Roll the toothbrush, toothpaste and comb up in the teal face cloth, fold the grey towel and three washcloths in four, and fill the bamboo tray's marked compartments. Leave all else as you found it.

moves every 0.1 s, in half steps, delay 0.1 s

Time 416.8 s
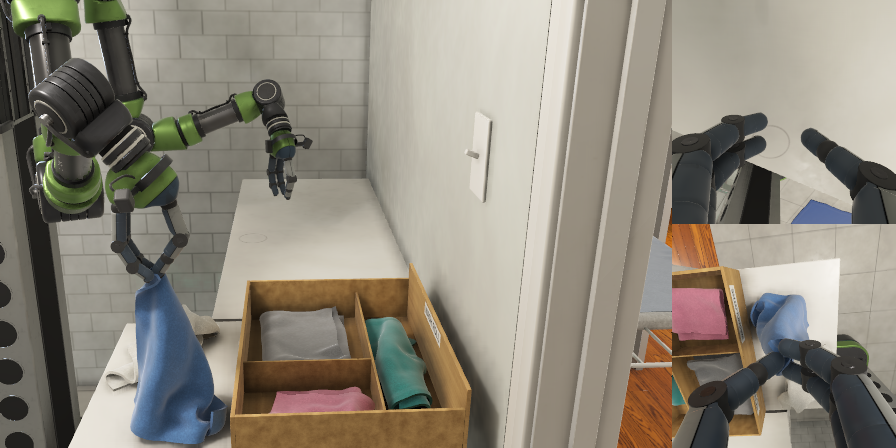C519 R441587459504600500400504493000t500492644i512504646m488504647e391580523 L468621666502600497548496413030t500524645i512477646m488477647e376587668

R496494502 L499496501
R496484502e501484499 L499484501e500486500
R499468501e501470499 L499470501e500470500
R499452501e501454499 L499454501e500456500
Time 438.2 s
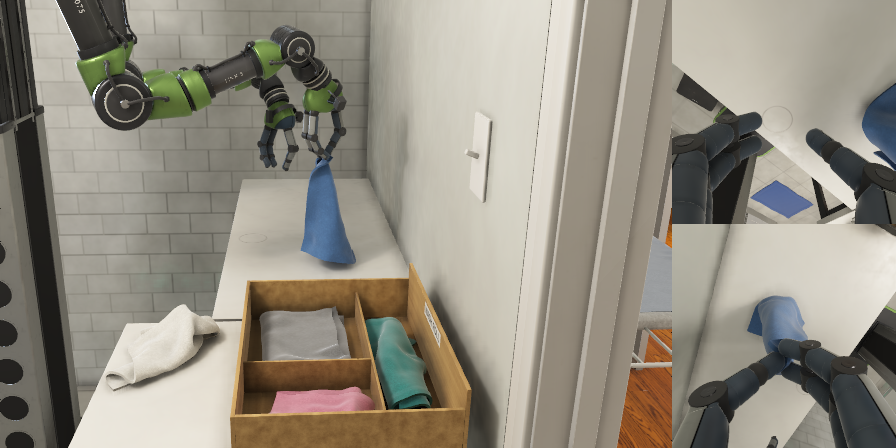C519 R494583609503600502417503444000t500492644i512504646m488504646e402549567 L464604674496599491573497432038t500528646i512472647m488473646e371553667

R469554439500510500500 L489502476510496492500
R472554442500508500500 L489504476510496492500
R472554445500508500500 L490502478507496493500
R472554445500508500500 L492504479505496494500
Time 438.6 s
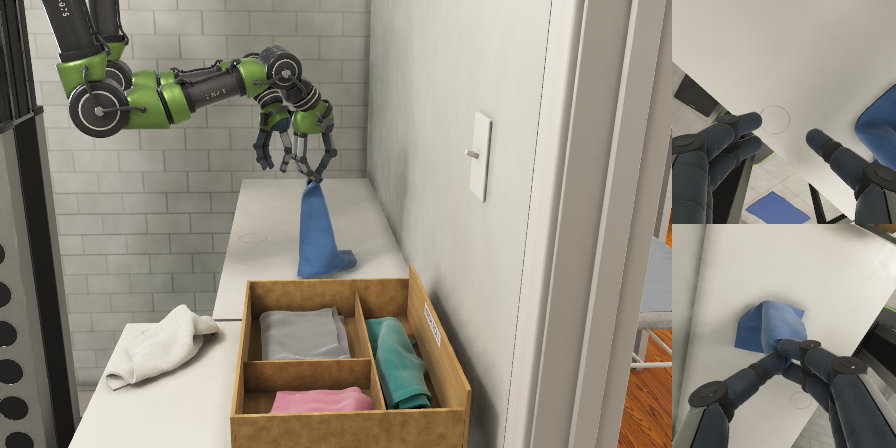C519 R490593599503600502414504449000t500492644i512504646m488504646e393552562 L463605670501600496575497433038t500528646i512472647m488473646e366553666

R471552446500508500500 L493502478
R472550445499508499500 L492504476503496497500
R472550448499508499500 L490504475501496499500
R473548449500508500500 L490502475500496500500
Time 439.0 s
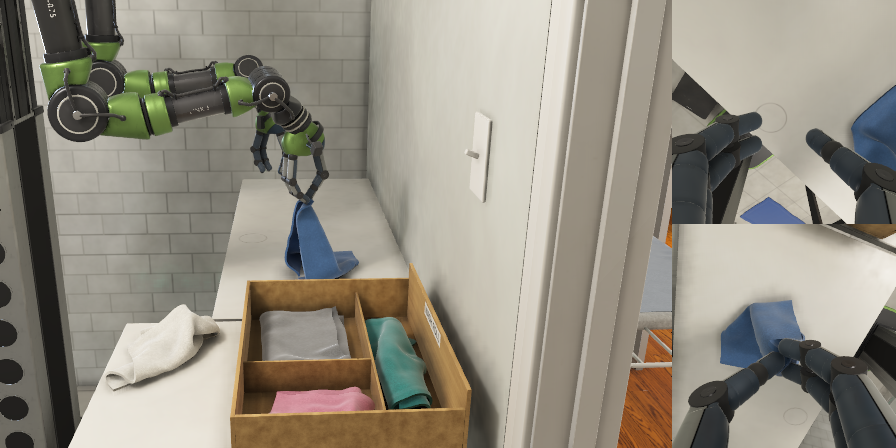C519 R485602590503600502412504453000t500492644i512504646m488504646e385553559 L462606666503600498576497435038t500528646i512472647m488473646e362553666

R473548449500508500500 L492502476500496500500
R475546450500508500500 L493502478500496500500
R475546450499508499500 L492502476500496500500
R475544453 L492502476500496500500
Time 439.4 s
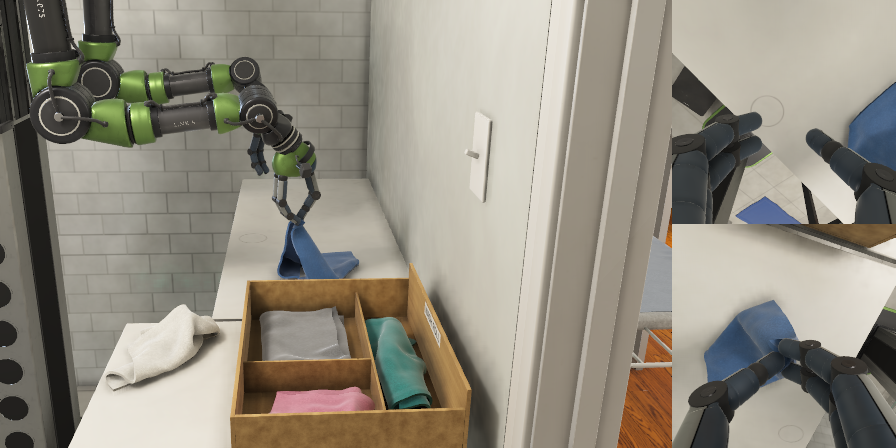C519 R481610581503600502410504457000t500492644i512504646m488504646e379553557 L461606662503600498577497437038t500528646i512472647m488473646e360553666

R477540454 L493502478500496500500
R477538454500502500500 L493504478500496500500
R478538456 L495502479499494499500
R480536457 L493504478
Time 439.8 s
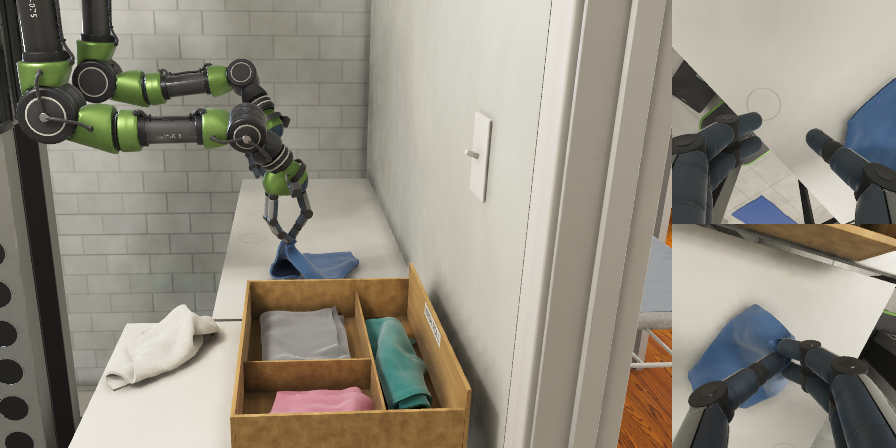C519 R477617573503600502409504459000t500492644i512504646m488504646e374553556 L460607658503600499579497439038t500528646i512472647m488473646e358553666

R478534461 L496502478500496500500
R478530461 L496502478500496500500
R480528463 L496502480500496500500
R483526465 L496502480500496500500
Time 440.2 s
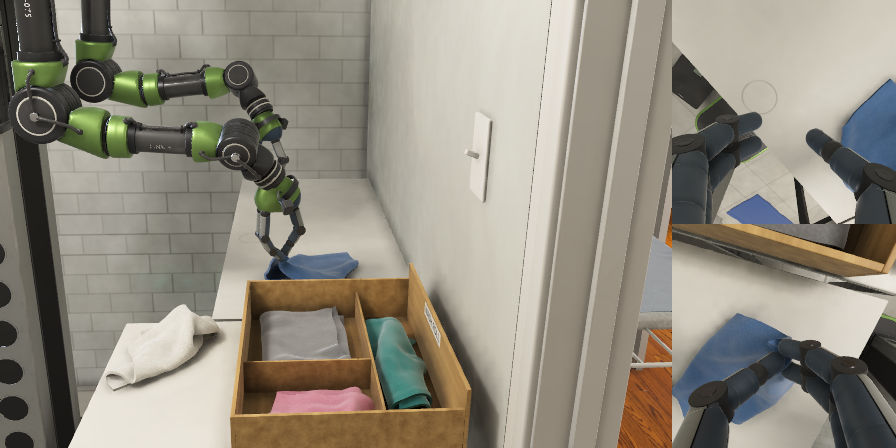C519 R474623566503600502409504459000t500492644i512504646m488504646e372553556 L460607655503600498581497441038t500528646i512472647m488473646e358553667

R482524470 L496502480500496500500
R485522472 L496502483
R489514482
hold
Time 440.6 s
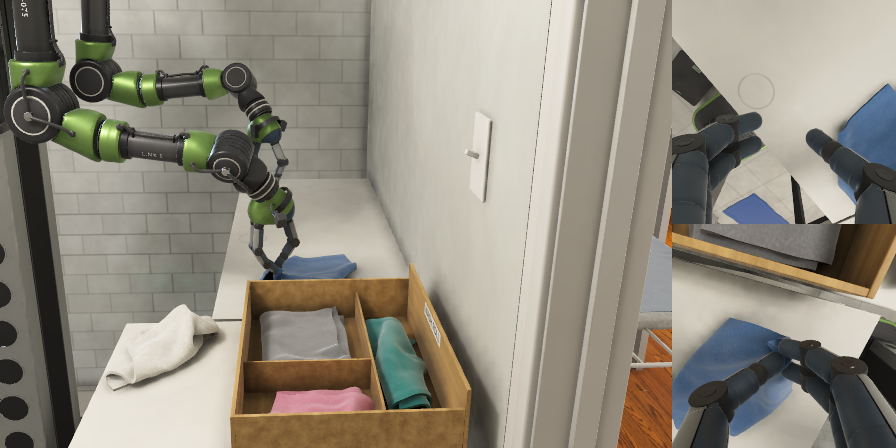C519 R472628561503600502409504459000t500492644i512504646m488504646e370553557 L459608652503600499582497443038t500528646i512472647m488473646e357553667

hold
R497498500
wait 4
R499500501
L499500501
hold
hold
hold
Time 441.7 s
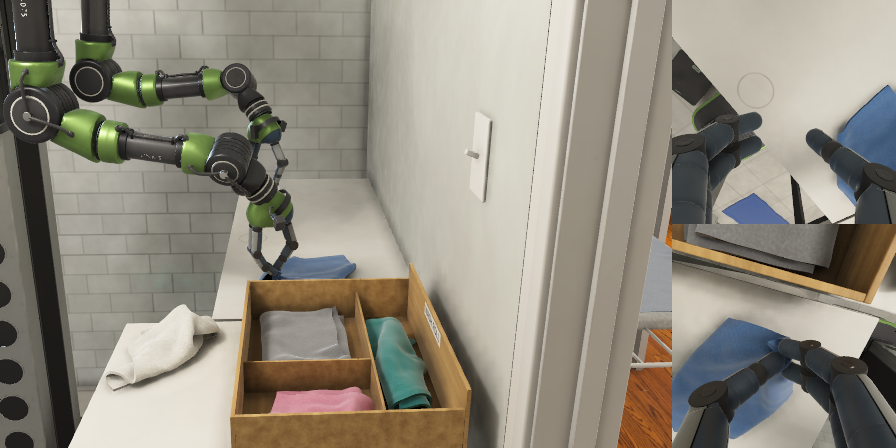C519 R471628561503600502409504459000t500492644i512504646m488504646e369553557 L459608652503600499582497443038t500528646i512472647m488473646e357553667

L509506487500506500500
L521516473499514499500
L533526460499522499500
L540534453500526500500
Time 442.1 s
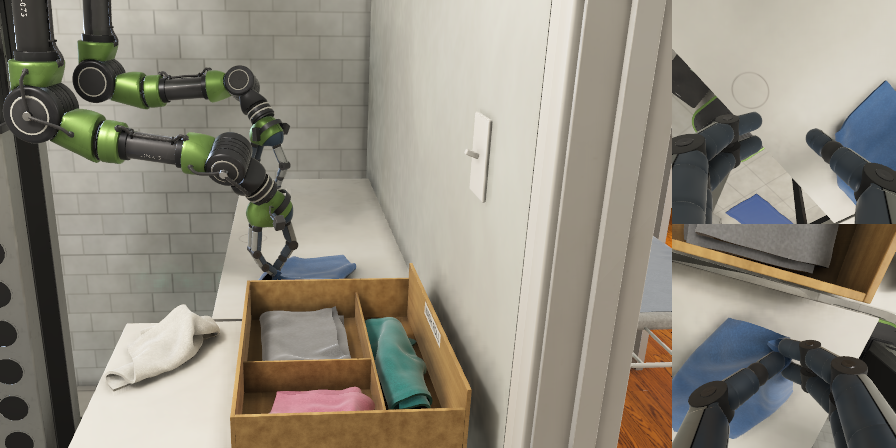C519 R471628561503600502409504459000t500492644i512504646m488504646e369553557 L462610649503600498579497439038t500528646i512472647m488473646e359553667

L547540445500530500500
L550546442500532500500
L551550438499534499500
L552554437499534499500
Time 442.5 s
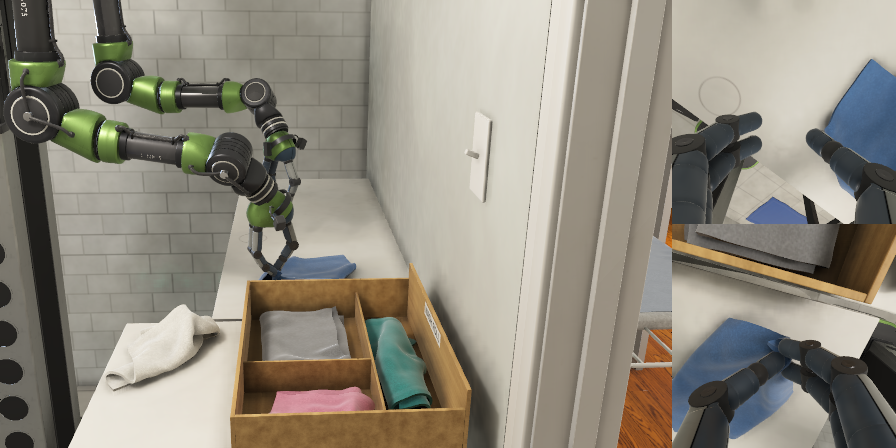C519 R471628561503600502409504459000t500492644i512504646m488504646e369553557 L470617640502600498567497426038t500528646i512472647m488473646e370553666

L551556435499534499500
L551558435499534499500
L552558434499534499500
L552556434499532499500
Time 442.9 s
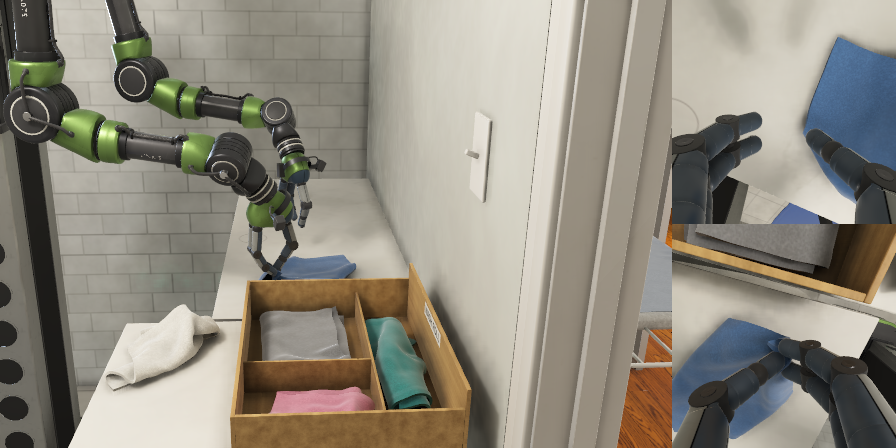C519 R471628561503600502409504459000t500492644i512504646m488504646e369553557 L479627629502600497551497414038t500528646i512473647m488473646e385552663

L543556444499528499500
L531556460499522499500
L515556478499516499500
L505552491
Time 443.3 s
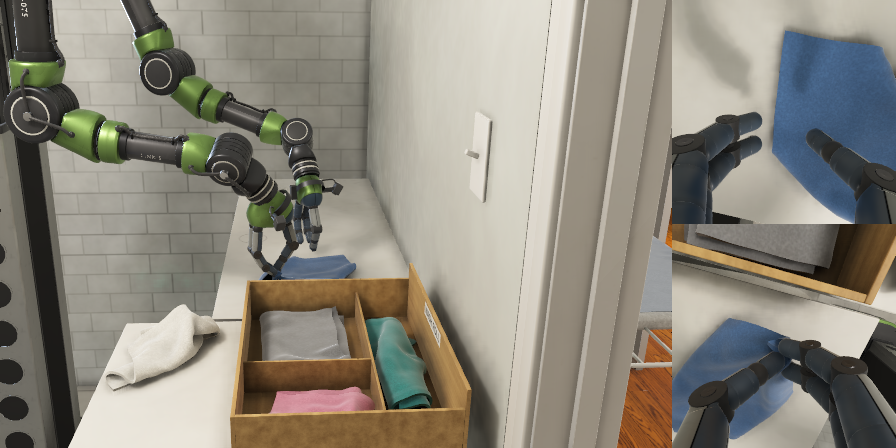C519 R471628561503600502409504459000t500492644i512504646m488504646e369553557 L487638620501600497536496407038t500528646i512473647m488473646e402547658

L499536499500504500500
R499498501
hold
hold
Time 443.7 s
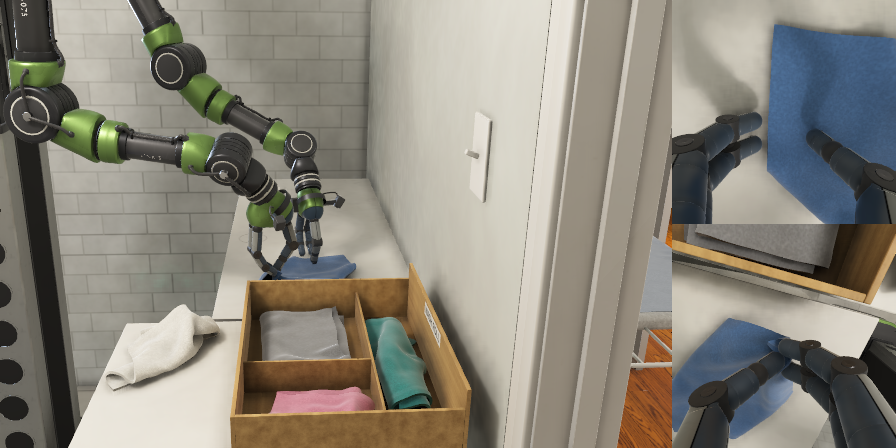C519 R471628561503600502409504459000t500492644i512504646m488504646e369553557 L487644619501600497533497406038t500528646i512473647m488473646e409543656

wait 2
L499500501
L499502501
L499502501
L499504501
L497504500
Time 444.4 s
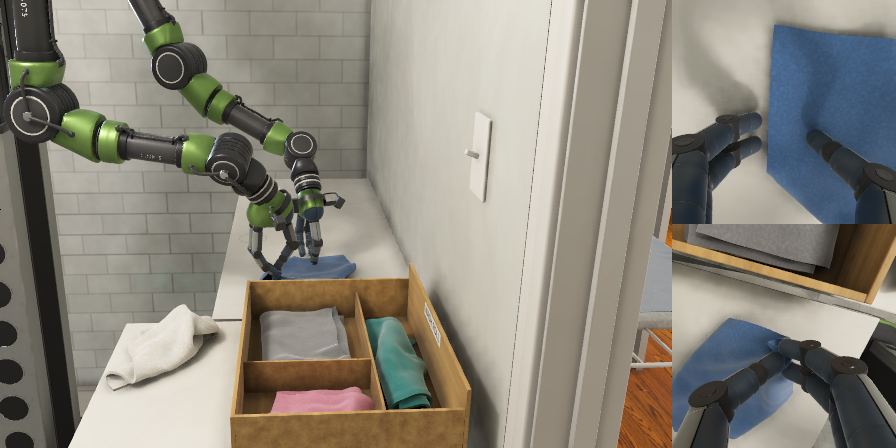C519 R471628561503600502409504459000t500492644i512504646m488504646e369553557 L487644619501600497534496406038t500528646i512473647m488473646e410543656

L497504500
L497504500
L497504500
L497504500
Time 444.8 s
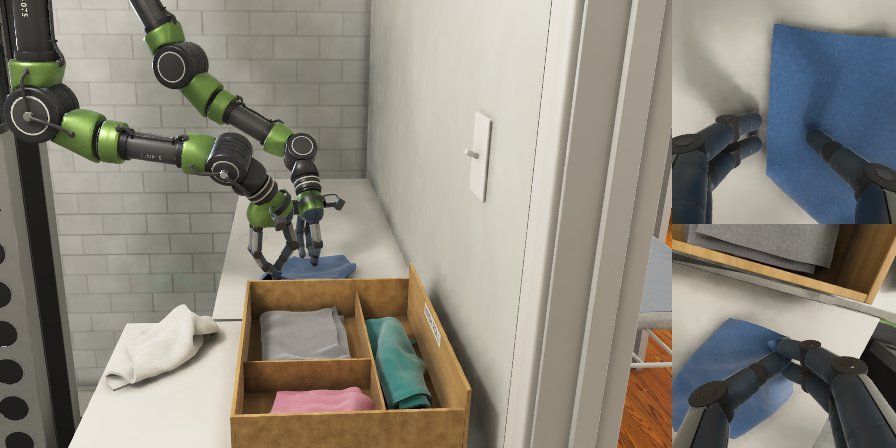C519 R471628561503600502409504459000t500492644i512504646m488504646e369553557 L487645619501600497533496406038t500528646i512473647m488473646e411542656

L497504500
L497506500
L497498500
Lt500501500
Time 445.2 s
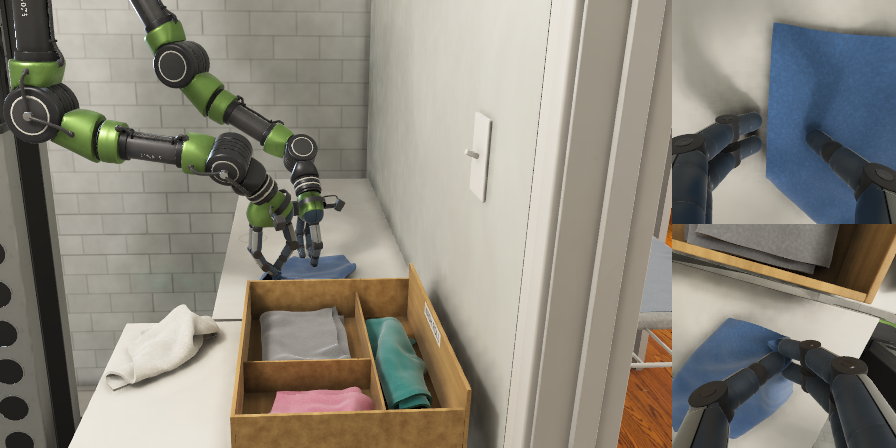C519 R471628561503600502409504459000t500492644i512504646m488504646e369553557 L487646619501600497534496406038t500528645i512472646m488473646e411542655

hold
hold
hold
hold
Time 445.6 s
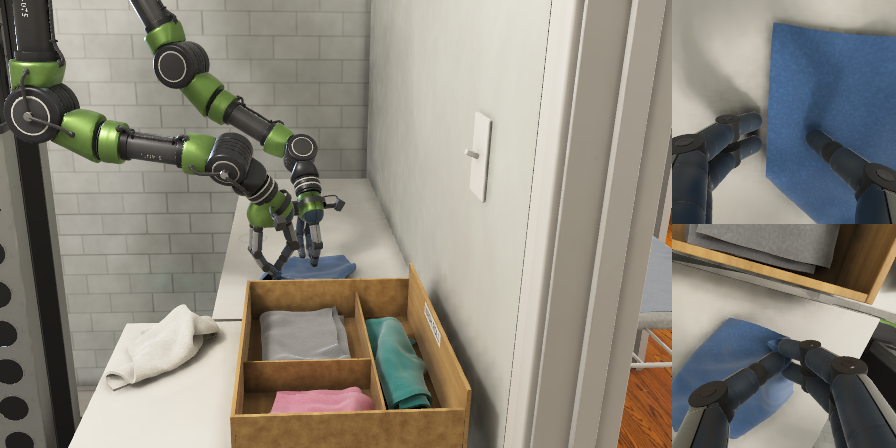C519 R471628561503600502409504459000t500492644i512504646m488504646e369553557 L487645619501600497533496406038t500528645i512472647m488473646e411542655

hold
L499500501
L499502501
L499504501t500501501
L499506501
L499498501
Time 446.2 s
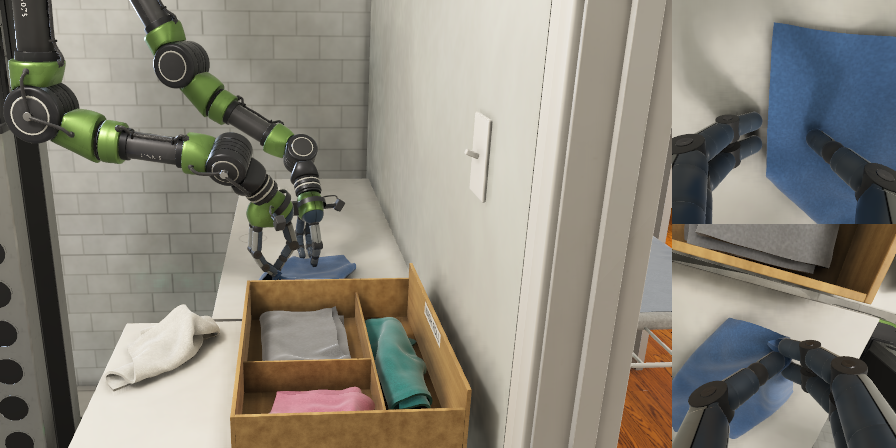C519 R471628561503600502409504459000t500492644i512504646m488504646e369553557 L487646619501600497534496406039t500528645i512473646m488473646e411542655

hold
hold
Lt500501500
hold
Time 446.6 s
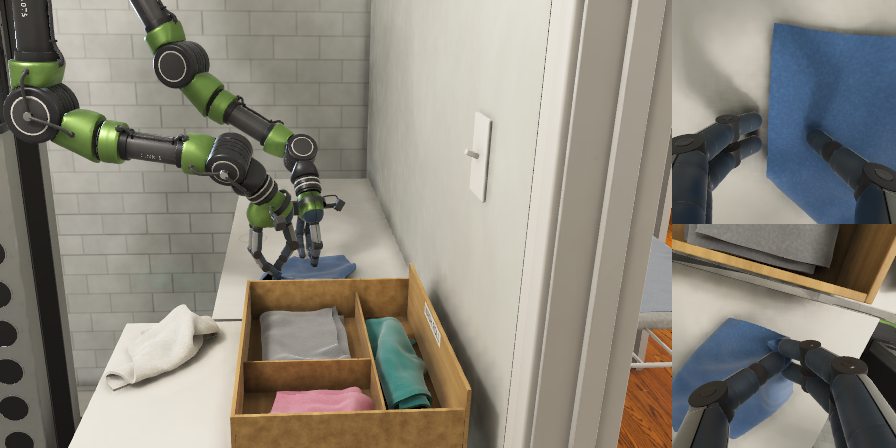C519 R471628561503600502409504459000t500492644i512504646m488504646e370553557 L487645619501600496533496406039t500529646i512472647m488473646e411542655

hold
L503478497500496500500
L507456493500492500500
L516442485500484500500
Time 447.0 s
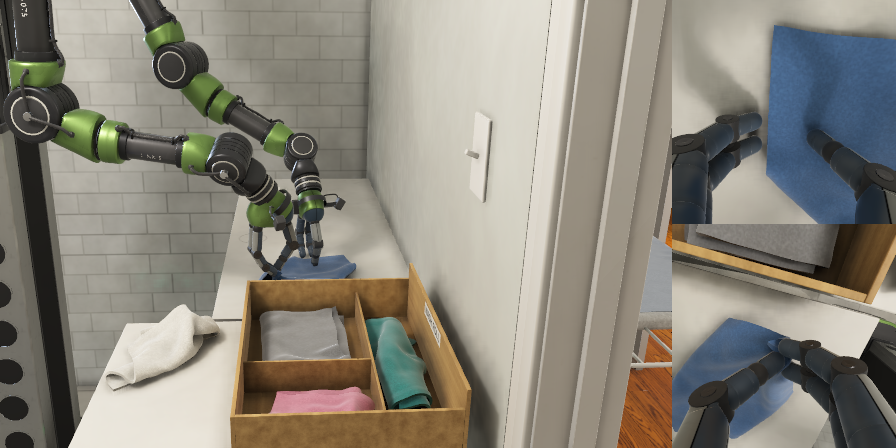C519 R471628561503600502409504459000t500492644i512504646m488504646e369553557 L488644619501600496535496406039t500529646i512472647m488473646e411542656

L524442479501476499500t500499500
L537450468501466499500
L543460461500458500500
L548472459500456500500
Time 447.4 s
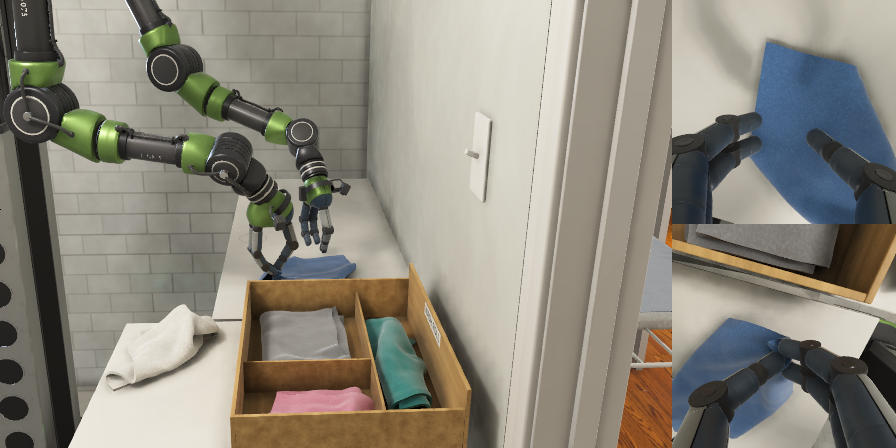C519 R471628561503600502409504459000t500492644i512504646m488504646e369553557 L493635615502600497548497413039t500529646i512472647m488473646e407544655

L545484462500458500500
L531490474499470499500
L515494487
hold
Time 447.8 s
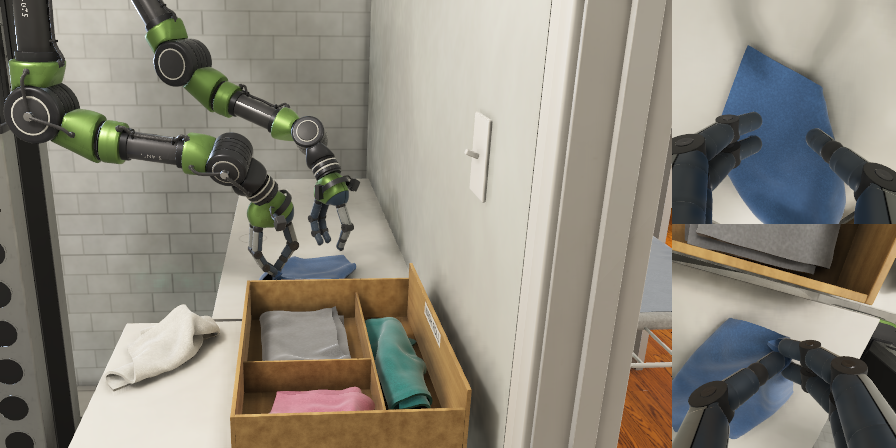C519 R472628561503600502409504459000t500492644i512504646m488504646e369553557 L500632609502600497567497425039t500528646i512472647m488473646e413540651

hold
hold
hold
hold
Le500506500
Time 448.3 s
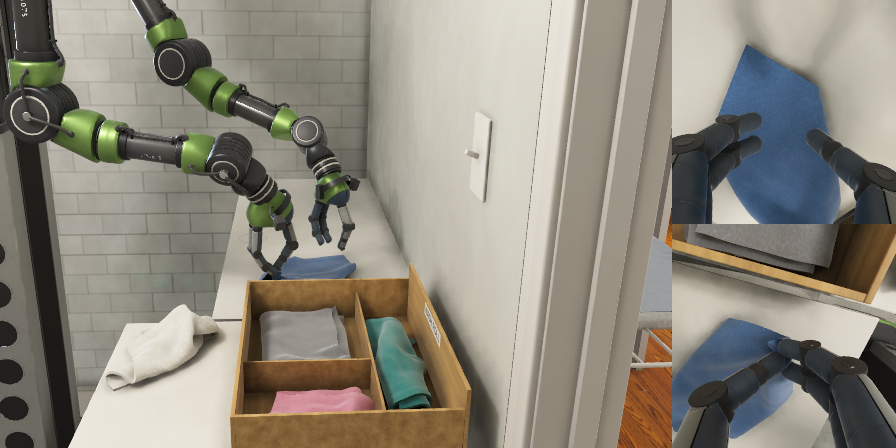C519 R471628561503600502409504459000t500492644i512504646m488504646e369553557 L500632609503600497567496426039t500528646i512472647m488473646e413540650

R499496501e500514500 Le496516502
Re497522500 L497496500e489528503
Re497530500 Le487538505
Re494536500 Le485544505
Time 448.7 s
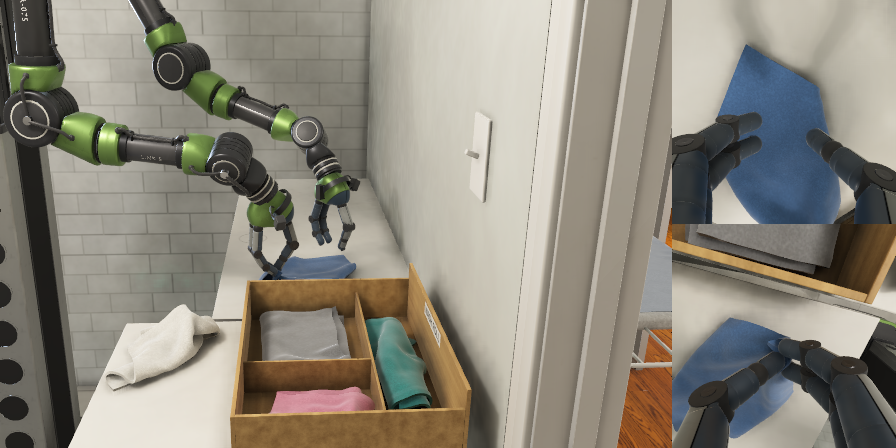C519 R471628561503600502409504459000t500492644i512504646m488504646e369555557 L500632609503600497567496426039t500528646i512472647m488473646e412543651

R497498500e494542500 Le485550505
Re497546500 Le486554506
Re497550500 Le487556505
Re497552500 Le487558505
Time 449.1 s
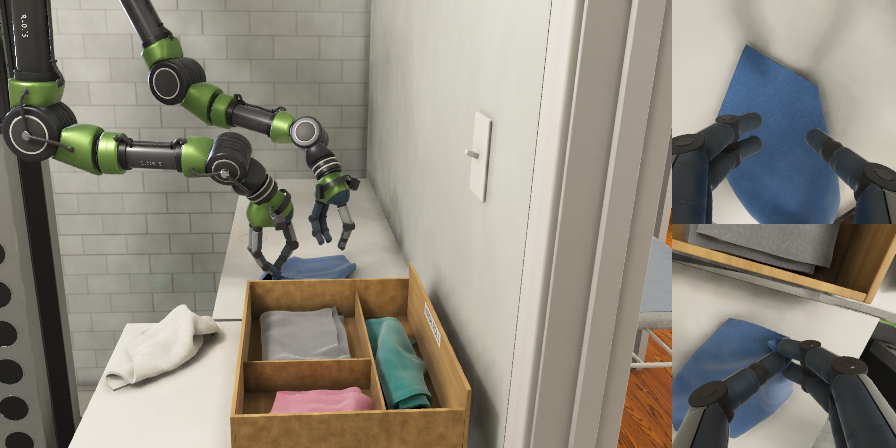C519 R471628561503600502409504459000t500492644i512504646m488504646e368561557 L500632609503600497567496426039t500528646i512472647m488473646e409551652

Re500552500 Le490558505
Re500552500 Le492556503
Re503552500 Le494554503
Re503550500 Le496552502
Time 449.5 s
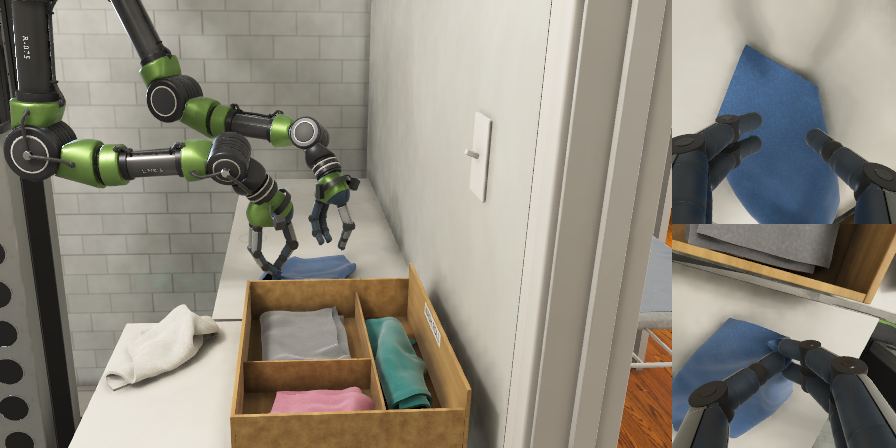C519 R471628561503600502409504459000t500492644i512504646m488504646e367570557 L500632609503600497567496426039t500528646i512472647m488473646e407561652

Re506546500 L499500501e499546501
Re506540500 Le500540500
R499500501e506532500 L499500501e500532500
Re506524500 Le501524499
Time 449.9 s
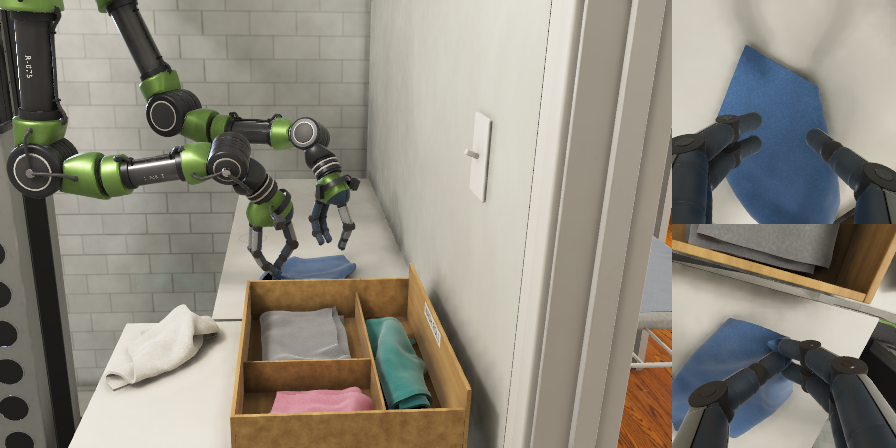C519 R471628561503600502409504459000t500492644i512504646m488504646e367578557 L500632609503600497567496426039t500528646i512472647m488473646e406570653

hold
hold
hold
L500500500
L514506488500490500500
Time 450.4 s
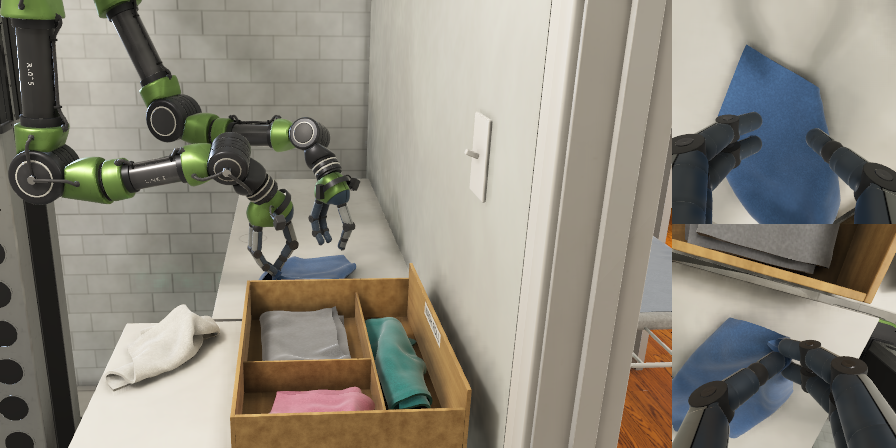C519 R471628561503600502409504459000t500492644i512504646m488504646e367581557 L500632609503600497567496426039t500528646i512472647m488473646e406573653

L529514475500480500500
L535526467500474500500
R499500499 L535536467501474499500
L526546478501478499500
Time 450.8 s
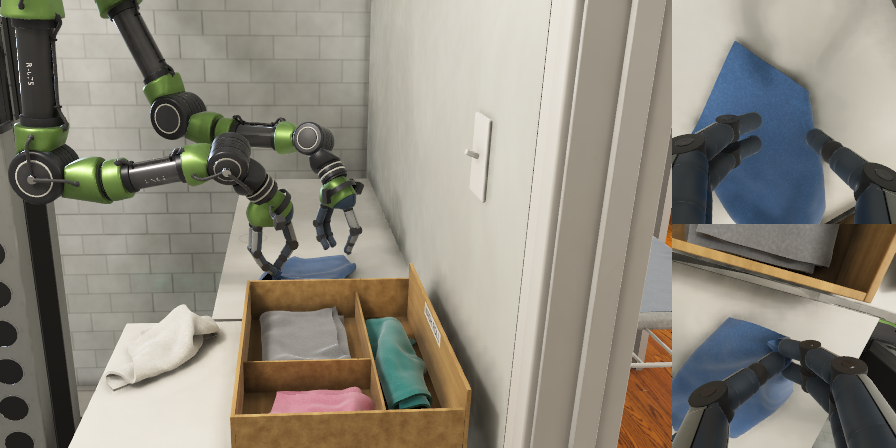C519 R471628561503600502409504459000t500492644i512504646m488504646e367581557 L504634605502600497574496432039t500528646i512472647m488473646e410570650

L515546487501484499500
L505534494500490500500
hold
hold
